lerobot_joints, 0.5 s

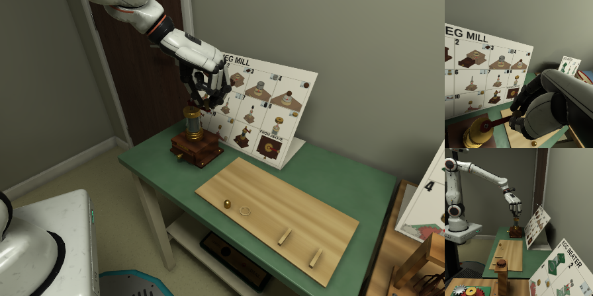R joints -32 -5 118 -56 56 63, 541 194 219, 4 3 -100, 93 -38 3, 11, tips 21 50 177, 33 81 178, 9 83 178, -14 59 83, -31 58 76. Torso joints 453. Base. Camera 330 -362 513, 33 72 -61, 90 -43 -2
{"j1.pos": -32.5, "j2.pos": -5.2, "j3.pos": 118.1, "j4.pos": -55.8, "j5.pos": 56.4, "j6.pos": 63.3, "grip.pos": 8, "thumb_x.pos": 21.2, "thumb_y.pos": 49.9, "thumb_z.pos": 176.8, "index_x.pos": 33.3, "index_y.pos": 81.1, "index_z.pos": 178.3, "middle_x.pos": 8.6, "middle_y.pos": 82.8, "middle_z.pos": 177.7, "ring_x.pos": -14.3, "ring_y.pos": 59.4, "ring_z.pos": 83.4, "little_x.pos": -30.5, "little_y.pos": 57.8, "little_z.pos": 75.6, "t1.pos": 452.6, "forward.pos": 0.0, "left.pos": 0.0, "turn_left.pos": 0.0}

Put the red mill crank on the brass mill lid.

{"j1.pos": -32.6, "j2.pos": -4.5, "j3.pos": 117.8, "j4.pos": -56.1, "j5.pos": 56.7, "j6.pos": 63.1, "grip.pos": 0, "thumb_x.pos": 20.6, "thumb_y.pos": 54.8, "thumb_z.pos": 175.5, "index_x.pos": 32.8, "index_y.pos": 79.0, "index_z.pos": 177.3, "middle_x.pos": 8.6, "middle_y.pos": 80.1, "middle_z.pos": 176.8, "ring_x.pos": -14.2, "ring_y.pos": 59.1, "ring_z.pos": 84.9, "little_x.pos": -30.4, "little_y.pos": 57.4, "little_z.pos": 77.3, "t1.pos": 452.6, "forward.pos": 0.0, "left.pos": -0.2, "turn_left.pos": 0.0}
